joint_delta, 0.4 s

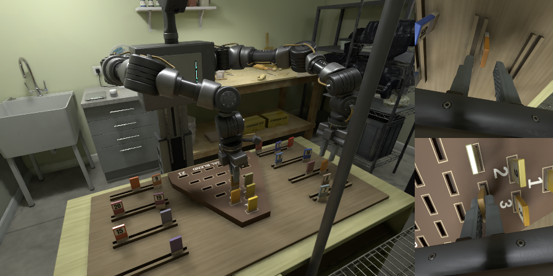R joints 97 -3 -114 71 -62 16 -100, 571 16 94, 0 12 -99, 100 -4 0, 7. L joints 97 34 -117 57 -70 23 27, 636 393 102, 0 -12 -99, 100 3 0, 30. Torso joints 851. Base. Camera 1085 -324 571, -80 37 -46, 44 90 -4

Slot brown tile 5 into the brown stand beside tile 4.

R493499496494504497496499 L481495503489510490514500 B500500500
